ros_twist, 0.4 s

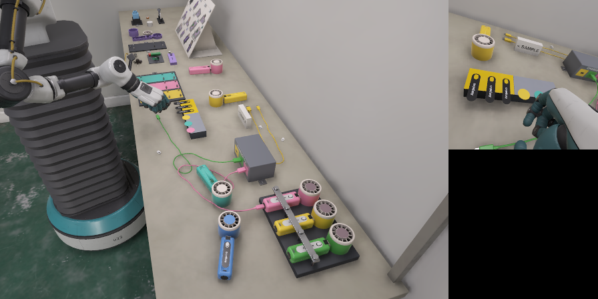R 292 -365 68, 16 19 -97, 77 -64 0, 11, tips 17 29 107, 18 65 108, 6 43 74, -10 41 66, -21 40 59. Base. Camera -9 -1334 729, 40 64 -66, 85 -52 1

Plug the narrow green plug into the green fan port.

twist: {linear: {x: 0.004, y: 0.012, z: -0.019}, angular: {x: 0.00, y: 0.00, z: 0.22}}
gripper: {position: 0.011}
thumb: {thumb_x: 0.000, thumb_y: 0.000, thumb_z: 0.000}
index: {index_x: 0.000, index_y: 0.000, index_z: 0.000}
middle: {middle_x: 0.000, middle_y: 0.000, middle_z: 0.000}
ring: {ring_x: 0.000, ring_y: 0.000, ring_z: 0.000}
little: {little_x: 0.000, little_y: 0.000, little_z: 0.000}
cmd_vel: {linear: {x: 0.000, y: 0.000}, angular: {z: 0.000}}
